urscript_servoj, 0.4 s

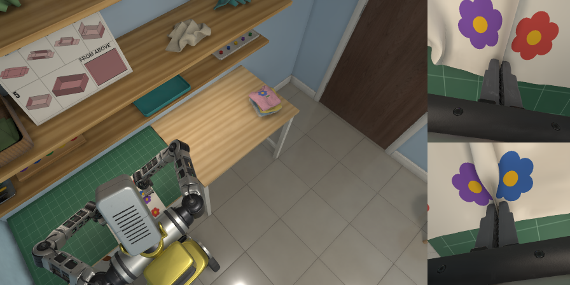R joints 87 29 -123 97 -96 56 -14, 410 -135 782, -2 1 -100, 99 -11 -2, 3. L joints 86 27 -121 90 -94 57 -31, 441 129 782, 0 0 -100, -99 11 0, 2. Torso joints 425. Base. Camera -280 -73 2303, 38 -32 -86, -68 -73 -3
servoj([1.5232, 0.5131, -2.1546, 1.6945, -1.6813, 0.9772, -0.2369]) # right
rq_move(248) # right
servoj([1.4995, 0.4633, -2.1135, 1.5671, -1.6432, 0.9968, -0.5382]) # left
rq_move(249) # left
set_torso([0.425])
set_base([0.000, 0.000, 0.0000])

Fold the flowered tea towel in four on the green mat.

servoj([1.6287, 0.5538, -2.1275, 1.8032, -1.6845, 1.0400, -0.1842]) # right
rq_move(255) # right
servoj([1.6262, 0.5083, -2.1018, 1.6798, -1.6026, 1.0518, -0.5115]) # left
rq_move(253) # left
